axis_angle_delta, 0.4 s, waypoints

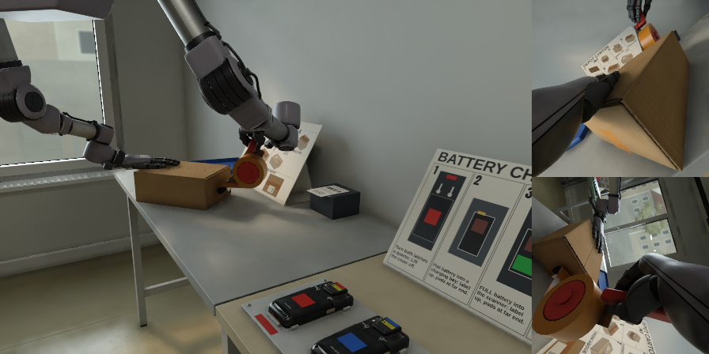R 444 -327 212, 68 23 -70, 5 93 35, 17, tips 15 24 124, 21 56 125, 5 57 123, -11 52 118, -26 39 102. L 440 36 51, 28 -37 -89, -54 70 -47, 28, tips 52 -105 75, 30 -143 97, 5 -154 101, -20 -145 98, -44 -122 85. Base. Camera -717 -707 434, 93 26 -26, 28 -96 1

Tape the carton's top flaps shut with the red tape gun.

right position: 0.0 0.4 1.9; rotation: 0.98 -0.20 0.00 1.1; gripper: 0.1; thumb: 0.5 3.8 -1.4; index: -0.2 -1.4 -0.6; middle: 0.0 -0.3 -0.1; ring: 0.0 -0.1 0.0; little: 0.2 -0.8 -0.5
left position: -0.2 0.2 -0.7; rotation: 0.87 0.39 -0.29 0.9; gripper: 2.6; thumb: -0.1 0.0 0.0; index: 0.0 0.3 0.3; middle: 0.0 0.1 0.2; ring: 0.0 0.3 0.2; little: 0.1 0.2 0.2
base: 0.0 0.0 0.0
